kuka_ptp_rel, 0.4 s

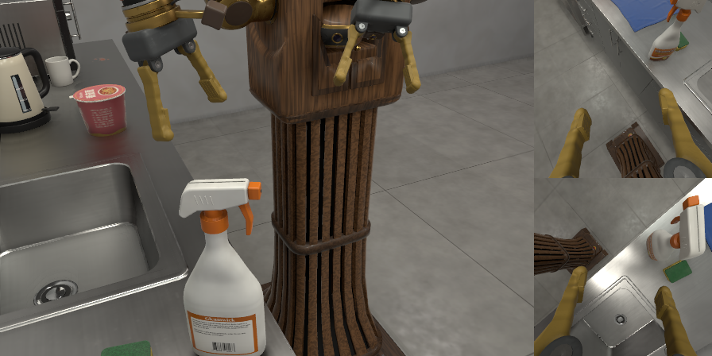R joints 152 13 -32 90 21 -62 -79, 455 -442 1215, 10 22 -97, 57 -81 -12, 100. L joints 124 0 73 98 -94 -54 86, 456 -147 1212, 49 -33 -81, -37 -92 15, 100. Torso joints 523. Camera 1052 -567 1446, -81 31 -49, 38 92 -4

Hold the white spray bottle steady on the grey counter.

R: PTP_REL {A1 -9.46, A2 8.70, A3 7.04, A4 -23.33, A5 -1.18, A6 -11.06, A7 -7.58}
L: PTP_REL {A1 -2.28, A2 -6.12, A3 -3.00, A4 -0.83, A5 -23.11, A6 2.02, A7 11.95}
